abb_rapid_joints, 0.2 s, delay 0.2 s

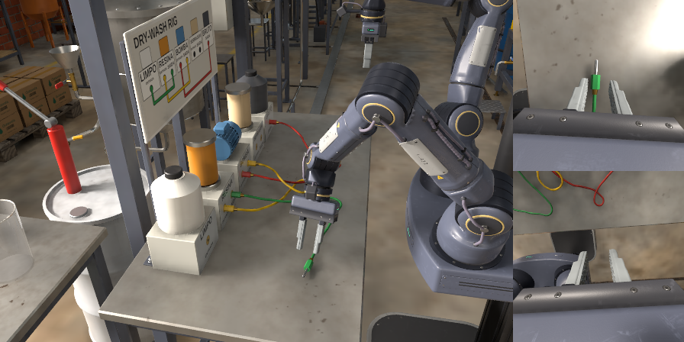R joints -20 -10 -12 92 -22 98 4, 319 -310 1215, 2 1 -100, 0 -100 -1, 32. L joints -7 41 13 112 -66 64 147, 427 193 901, 9 46 -88, 98 -20 0, 32. Torso joints 530. Base. Camera 329 1026 1623, 22 -83 -51, -97 -23 -5
T_ROB_R: MoveAbsJ [-19.8,-10.1,-12.3,92.4,-22.2,98.0,4.5], vmax, fine, tool0;
T_ROB_R: g_MoveTo 32.1;
T_ROB_L: MoveAbsJ [-7.3,41.4,13.1,112.4,-66.1,64.1,146.6], vmax, fine, tool0;
T_ROB_L: g_MoveTo 32.1;
Set_torso [530.4];
Set_base [0.0,0.0,0.0];

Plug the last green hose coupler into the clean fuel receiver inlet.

T_ROB_L: MoveAbsJ [-7.1,41.6,12.6,113.0,-66.0,63.7,148.0], vmax, fine, tool0;
T_ROB_L: g_MoveTo 32.7;
Set_base [0.1,0.0,0.0];
